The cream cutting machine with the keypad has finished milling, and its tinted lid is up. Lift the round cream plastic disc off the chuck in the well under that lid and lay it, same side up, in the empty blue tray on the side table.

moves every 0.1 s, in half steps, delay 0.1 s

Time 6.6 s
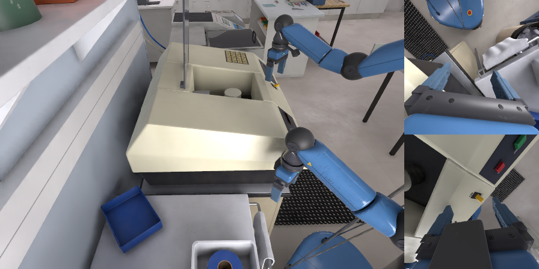C542 R582637504500600500571500570094e636600449 L564672369500600500429500430094e618637314

hold
R501496501503500503500 L497494500501504501500
R502492504507500507500 L492482500504508504500
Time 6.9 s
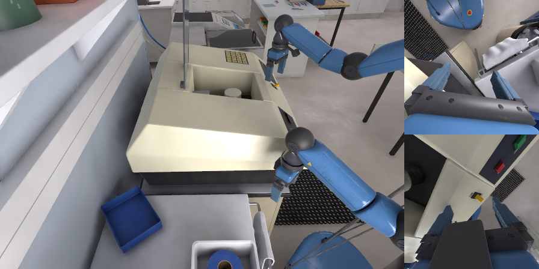C542 R582637504500600500571500570094e636600449 L564672369500600500428500430094e618637314

R503482508515502514500 L482464502509518511500
R506470514520504522500 L469444507515530517500
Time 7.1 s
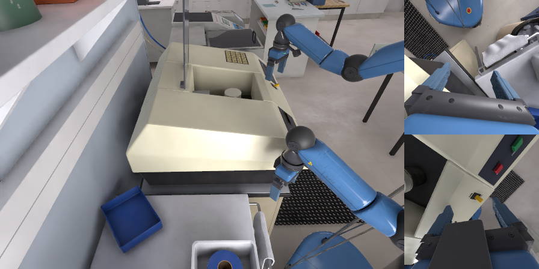C542 R582636505497600504572500570094e637602449 L562670369498600503425500433094e618637314

R509462520525504526500 L459424514520540522500
R509456522528504526500 L453410524523546528500
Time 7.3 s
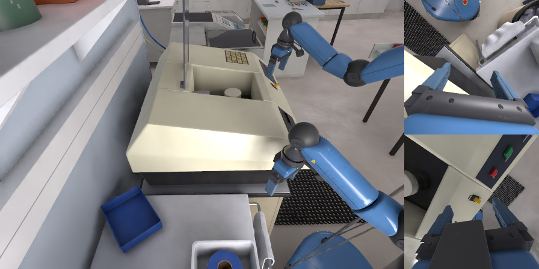C542 R583632507487598513573500569094e640606447 L558663370491599510417498444094e618637315

R511450524530504526500 L450406535522550532500
R511446524530504526500 L453406544522550532500
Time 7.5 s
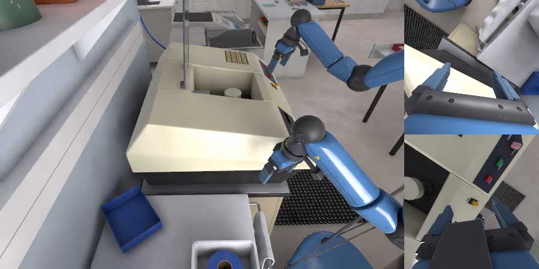C542 R584627509478595524574500567094e643610445 L553652373483596521409493459094e616637317

R513436527529504525500 L456406552522550532500
R518422528528506526500 L459408558519550535500
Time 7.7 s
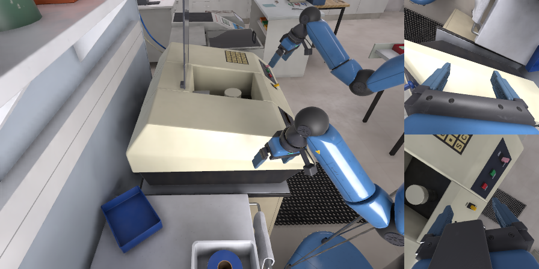C542 R585622511471590532575500567094e646614443 L549644377478593530405487472094e613638320

R522420526523506522500 L464412565517552535500
R522426523517506514500 L471416572514552535500
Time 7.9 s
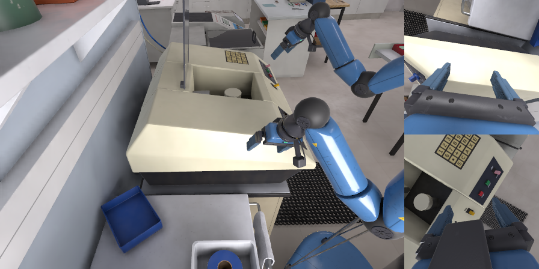C542 R588612515462581544576500565094e649615442 L544632385473586544404472494094e607638324

R516440518510506507500 L477424577508552535500
R509462511 L480434583504552537500
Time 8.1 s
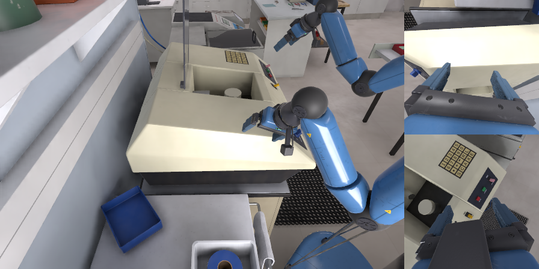C542 R590604517460577550578500563094e649615444 L541623393472580553409460512094e601637329

R506482505 L484444587500550538500
L488452591495550537500
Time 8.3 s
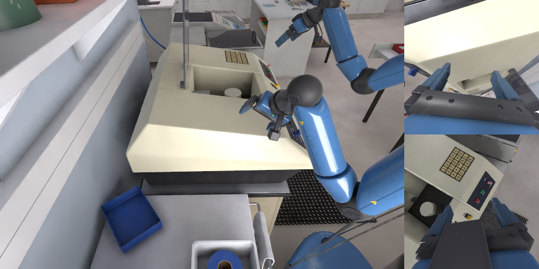C542 R591601518460577550578500562094e649614445 L539616402472575559420448528094e594635335

R500498500 L491462594490550537500
L496472595487548537500
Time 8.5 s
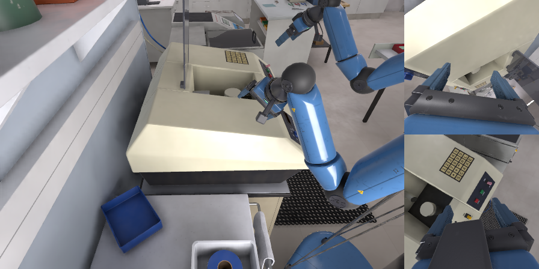C542 R591600518460577550578500562094e649613446 L538611413473573563435438544094e589633341

L497482596484546540500
L496492598481546540500
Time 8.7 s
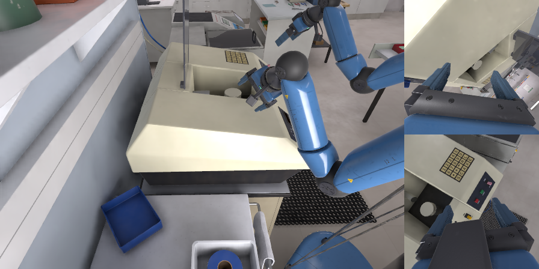C542 R591600518460577550578500562094e649613446 L537609423474573563454433558094e585630348

L496500598480546539500
L496504598477544539500
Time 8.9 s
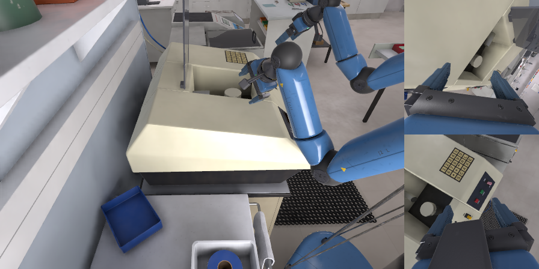C542 R591600518460577550578500562094e649613446 L537608432474573563470432567094e584627355

L497512596477544539500
L497518596477544539500
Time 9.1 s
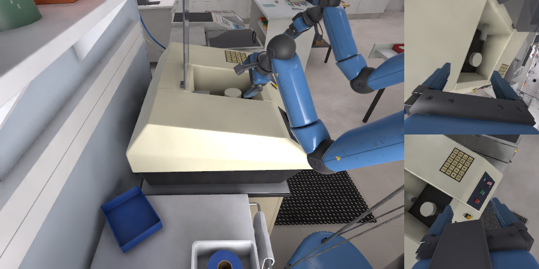C542 R591600518460577550578500562094e649613446 L536609445473575560498437578094e583623362

L495526592477542539500
L495532589476542540500
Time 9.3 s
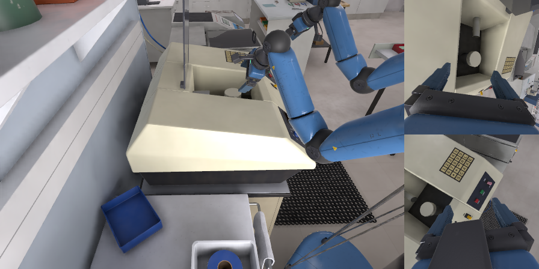C542 R591600518460577550578500562094e649613446 L536611456472577558520446581094e582619368

L492542584476542540500
L492550578476540537500
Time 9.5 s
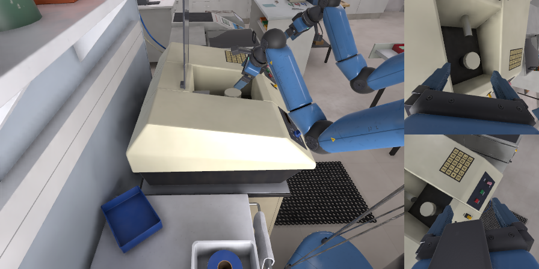C542 R591600518460577550578500562094e649613446 L535615466470578555541458581094e583616374

L491558568475538535500
L490560557477536533500
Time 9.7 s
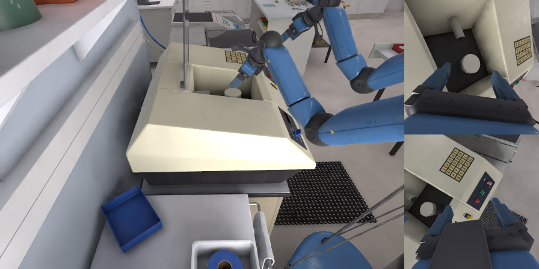C542 R591600518460577550578500562094e649613446 L535620474467578553558472577094e583612378

L491556544480530527500
L491548533484522523500
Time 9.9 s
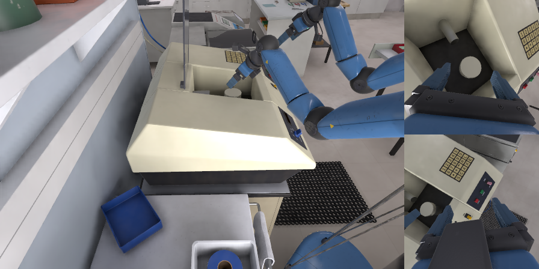C542 R591600518460577550578500562094e649613446 L534627480465579550570487570094e584610382

L495536523488516516500
L496524513493510510500
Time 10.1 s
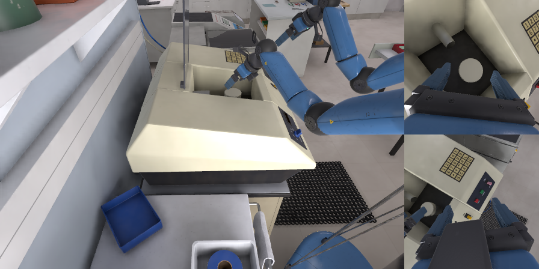C542 R591600518460577550578500562094e649613446 L533631484463579548576496565094e584607384

L496512504
hold
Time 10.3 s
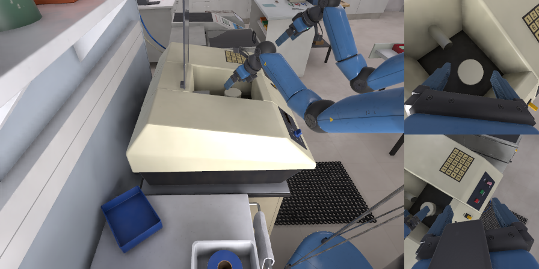C542 R591600518460577550578500562094e649613446 L532633485462579548578500563094e584606385

L500500500500500500500
hold
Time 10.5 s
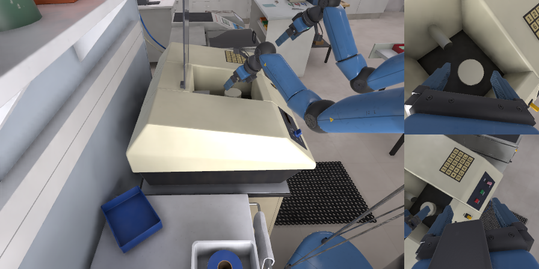C542 R591600518460577550578500562094e649613446 L532634485462579548578500563094e584606385

hold
L500508500
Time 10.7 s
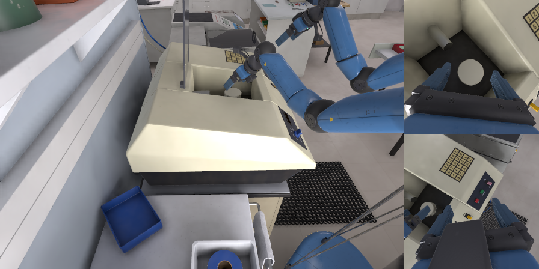C542 R591600518460577550578500562094e649613446 L532634485462579548578500562094e584606385

L497518503
L495534509
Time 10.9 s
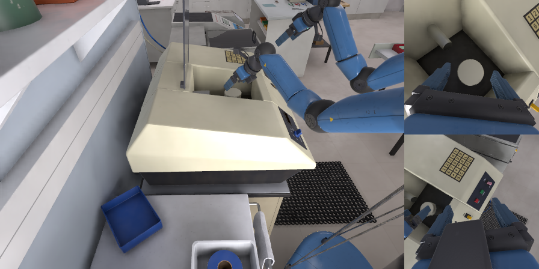C542 R591600518460577550578500562094e649613446 L532635486462579548578500562094e584606385

L492548514
L493552513500502500500
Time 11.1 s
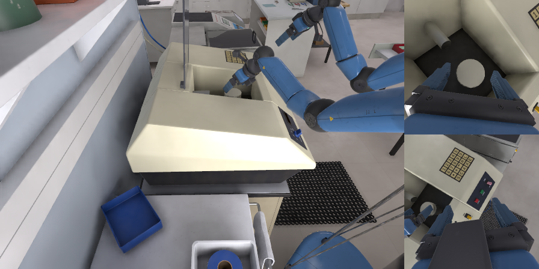C542 R591600518460577550578500562094e649613446 L532639487462579548578500563094e584606386

L495544509500502500460
L499532504500500500460
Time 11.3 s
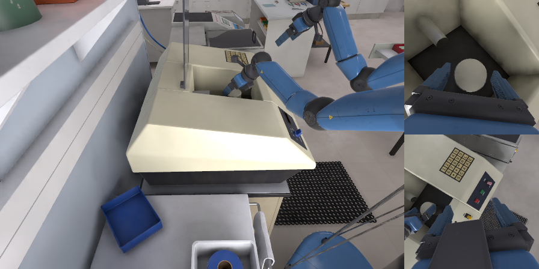C542 R591600518460577550578500562094e649613446 L531645488462579548579500562094e584605386

L500520500500500500460
L501510499501500501460
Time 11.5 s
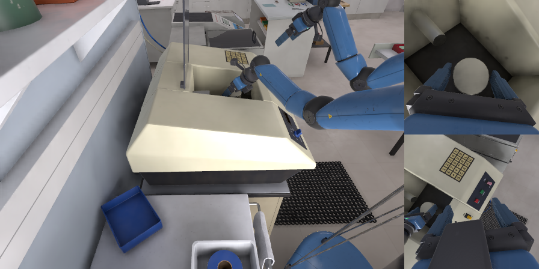C542 R591600519460577550578500562094e649613446 L531648489462579548578500562083e583604387

L501506499500500500460
L501506499499500499490
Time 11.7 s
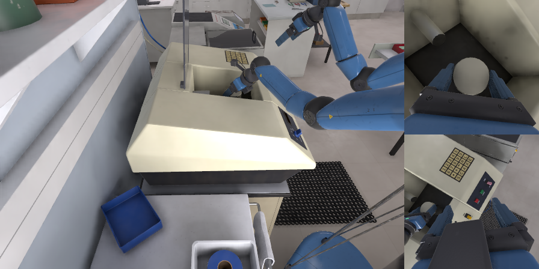C542 R591600518460577550578500562094e649613446 L531648489461578549578500562079e583604387

L501506499500500500490
L501506499500500500490
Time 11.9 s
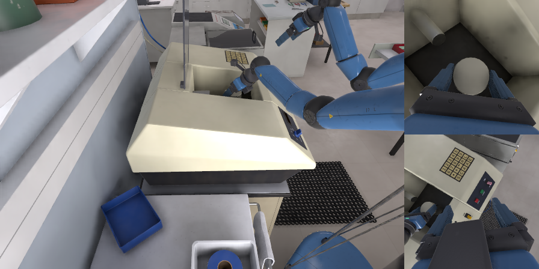C542 R591600518460577550578500562094e649613446 L531648489462579548578500562079e583604387

hold
hold
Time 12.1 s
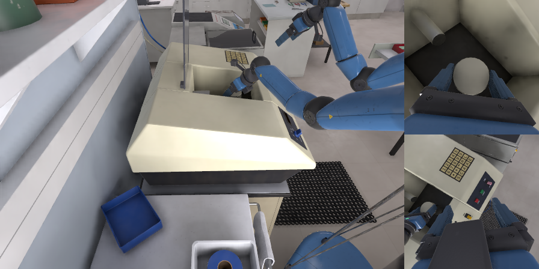C542 R591600518460577550578500562094e649613446 L531648489462579548578500562079e583604387

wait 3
L500500497
L500490497
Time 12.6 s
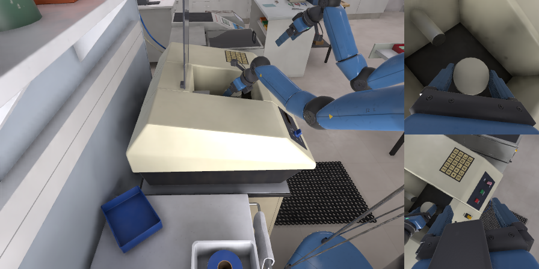C542 R591600518460577550578500562094e649613446 L531648489462579548579500562079e583604387

L501472499
L501452499
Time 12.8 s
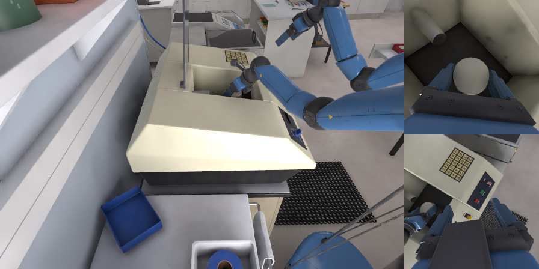C542 R591600518460577550578500562094e649613446 L531648489462579548579500562079e583604386

L505440494
L508436491
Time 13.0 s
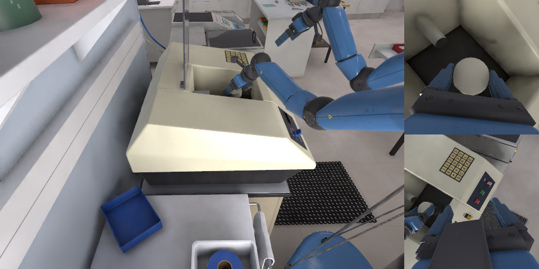C542 R591600519460577550578500562094e649613446 L531643489462579548578500562079e583604386

L512438484
L515444481
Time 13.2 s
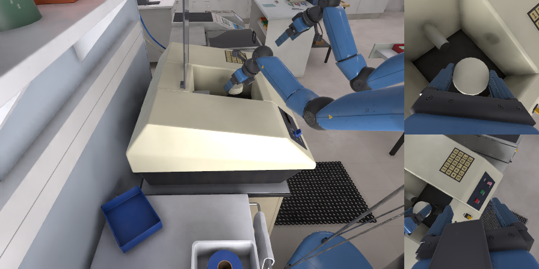C542 R591600518460577550578500562094e649613446 L532636488462579548578500562079e584604386

L514460483
L510474487
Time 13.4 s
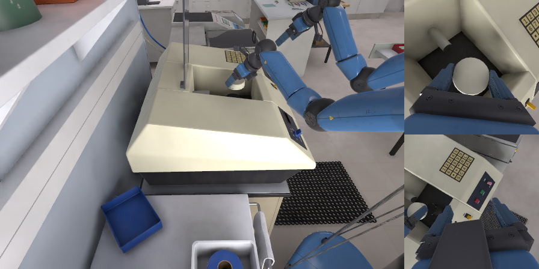C542 R591600518460577550578500562094e649613446 L533630486462579548579500562079e584606386

L507486493
hold
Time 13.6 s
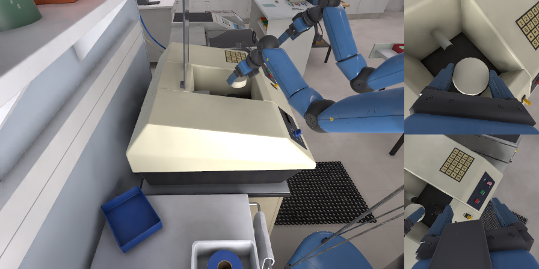C542 R591600518460577550578500562094e649613446 L534627484462579548578500562079e585606385

hold
hold
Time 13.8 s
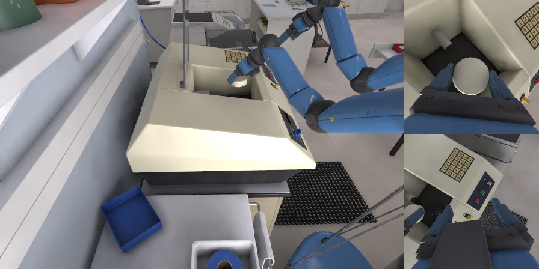C542 R591600518460577550578500562094e649613446 L535627484462579548578500562079e585606385

L491492489500498500500
L481482476500494500500
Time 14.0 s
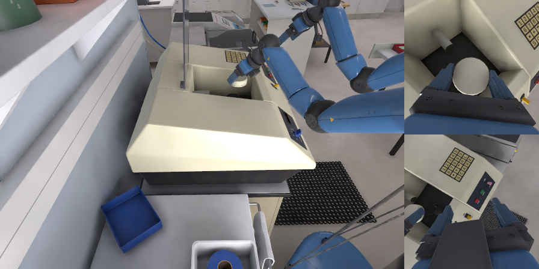C542 R591600519460577550578500562094e649613446 L534627484462579548578500562079e585606385

L463468457500490500500
L447456439500486500500
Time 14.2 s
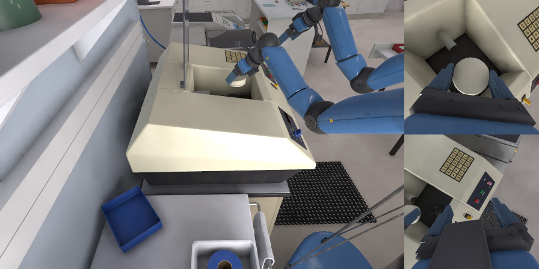C542 R591600519460577550578500562094e649613446 L532624481461579547577500564079e584607384

L437450427500484500500
L434450421500482500500
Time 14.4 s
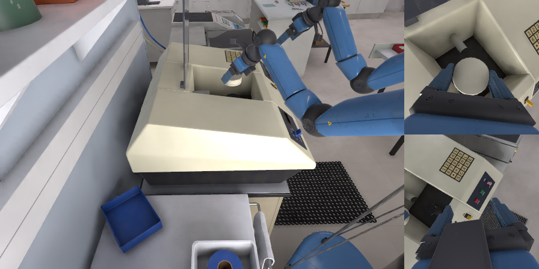C542 R591600519460577550578500562094e649613446 L525619473458579545573500568079e582608383

L433452420500480500500
L431454418500480500500
